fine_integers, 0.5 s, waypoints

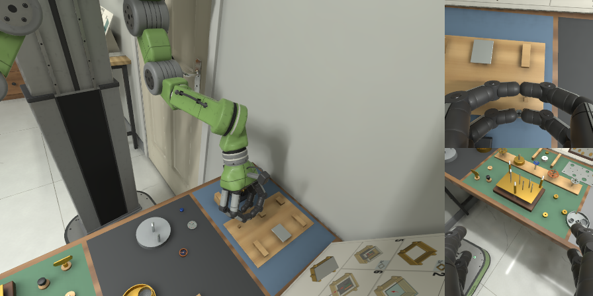R 255 -445 139, 61 28 -74, 46 -89 5, 126, tips 18 -74 147, 18 74 147, -18 74 147, -18 -74 147. L 590 168 46, 48 -3 -88, -4 -100 1, 0, tips 18 7 130, 18 -6 130, -18 -9 131, -18 11 131. Base. Camera 769 -153 527, -54 58 -61, 66 74 12
25533,-44515,13869,-27264,-6974,-10770,12610,1844,-7384,14667,1842,7365,14673,-1842,7365,14673,-1842,-7365,14673,58965,16769,4556,30199,-574,7718,0,1842,723,12966,1842,-628,12965,-1842,-942,13088,-1842,1059,13104,0,0,0

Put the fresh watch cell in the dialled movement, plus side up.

25532,-44499,13879,-27268,-6975,-10767,12610,1844,-7381,14668,1842,7362,14674,-1842,7362,14674,-1842,-7362,14674,54171,22079,5857,30699,5579,4978,0,1842,600,12902,1842,-503,12889,-1842,-541,12848,-1842,642,12844,-5,-1,-1
